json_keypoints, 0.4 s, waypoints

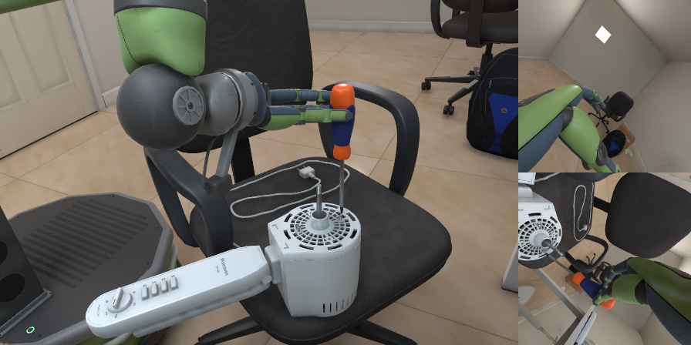R 41 -808 775, 67 -72 -17, 69 69 -24, 21, tips 27 49 145, 24 87 145, 6 82 147. L 532 -87 1015, 38 -88 -27, -92 -36 -12, 118, tips 15 27 141, 23 -110 144, 6 -110 144. Camera -432 -980 987, 72 47 -52, 50 -86 -10
{"right": {"points": [-38.9, -720.7, 795.4, 27.4, -821.6, 780.0, 55.2, -793.7, 770.4], "thumb": [27.2, 49.0, 145.3], "index": [23.7, 86.7, 145.4], "middle": [5.7, 82.3, 146.7]}, "left": {"points": [486.6, 18.8, 1047.1, 468.5, -112.3, 1006.5, 596.2, -62.2, 1022.7], "thumb": [15.1, 27.5, 140.9], "index": [23.2, -110.2, 143.8], "middle": [6.1, -110.3, 143.7]}}

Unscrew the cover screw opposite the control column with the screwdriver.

{"right": {"points": [40.1, -673.1, 797.1, 28.4, -792.1, 780.3, 53.9, -790.9, 774.1], "thumb": [27.7, 88.6, 130.5], "index": [23.1, 63.5, 141.8], "middle": [6.0, 66.1, 142.1]}, "left": {"points": [486.9, 19.7, 1046.2, 469.0, -111.5, 1005.8, 596.6, -61.3, 1022.1]}}
